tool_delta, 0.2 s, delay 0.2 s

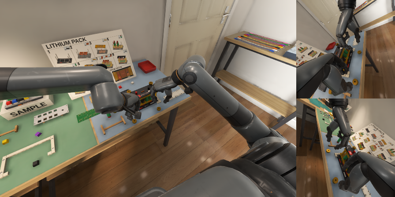R 59 428 397, -2 100 1, -96 -2 27, 33, tips 17 22 124, 26 71 125, 6 71 125, -13 40 66. L -66 432 320, -1 100 1, -31 1 -95, 33, tips 17 -22 123, 26 -72 125, 6 -71 125, -13 -40 66. Base. Camera 504, 0 73 69, 100 0 0

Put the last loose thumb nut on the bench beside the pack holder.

R473522452500500522501t500499500i500500500m500501500r500500499 L475461447500500500499t500500500i500501500m500500500r500499499 B500500500
